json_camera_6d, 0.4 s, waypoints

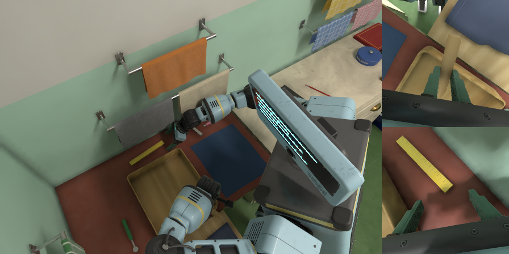R -114 68 1388, -57 52 64, -11 -82 56, 86. L 66 329 1110, 4 56 83, -58 69 -44, 21. Base. Camera 1220, -3 -55 -83
{"right": {"position": [-0.114, 0.068, 1.388], "rotation": [-0.813, -0.246, -0.527, -0.114, -0.821, 0.560], "gripper": 0.086}, "left": {"position": [0.066, 0.329, 1.110], "rotation": [0.815, 0.462, -0.349, -0.578, 0.688, -0.439], "gripper": 0.021}, "base": [0.000, 0.000, 0.000]}

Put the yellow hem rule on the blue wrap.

{"right": {"position": [-0.147, 0.084, 1.383], "rotation": [-0.856, -0.237, -0.459, -0.074, -0.823, 0.563], "gripper": 0.082}, "left": {"position": [0.066, 0.329, 1.110], "rotation": [0.815, 0.462, -0.349, -0.578, 0.688, -0.439], "gripper": 0.010}, "base": [0.000, 0.000, 0.000]}
